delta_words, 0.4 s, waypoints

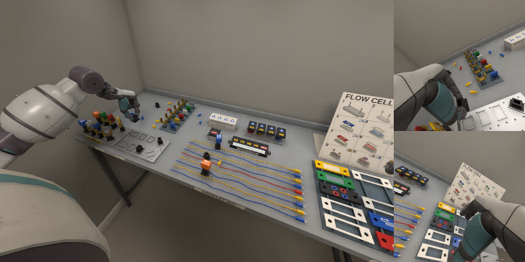R 480 339 185, 0 100 0, 59 0 81, 119, tips 21 -14 152, 30 130 154, 6 130 155. L -311 434 636, 11 99 -3, -31 0 -95, 9, tips 21 -36 153, 24 -76 155, 9 -56 79. Base. Head 36 40. Camera 561, 0 64 77, 100 0 0

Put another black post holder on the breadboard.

R right 0 L right 23 down 67 near 29 tipnear 1 cw 2 tipright 1 close 9t501490497i501510497m500501501 B500500500 E498500
